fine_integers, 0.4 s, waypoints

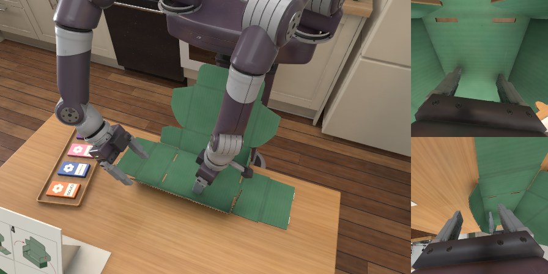R 486 -154 90, -1 55 -84, -100 0 1, 80. L 410 25 18, -4 -23 -97, 98 -18 0, 80. Base. Camera 813 163 741, -59 -21 -78, -35 94 1
48622,-15357,8985,-18913,18960,5761,8014,41008,2473,1767,22890,18997,-2750,8007,0,0,0

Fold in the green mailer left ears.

45026,-15790,4174,-18938,19044,5957,8014,41016,2331,1094,22813,18953,-2799,7984,-2,-1,0
